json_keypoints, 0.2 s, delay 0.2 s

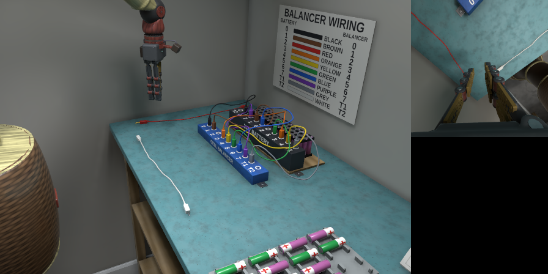R 587 258 153, -2 1 -100, -64 -77 0, 25. Base. Camera 239 -877 576, 38 80 -45, 90 -43 0
{"arm": {"points": [588.6, 257.6, 273.1, 601.1, 275.5, 153.0, 572.5, 241.3, 153.2]}, "base": [0.0, 0.0, 0.000]}

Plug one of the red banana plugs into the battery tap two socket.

{"arm": {"points": [592.4, 307.8, 263.0, 580.5, 333.0, 144.1, 570.9, 289.3, 144.2]}}
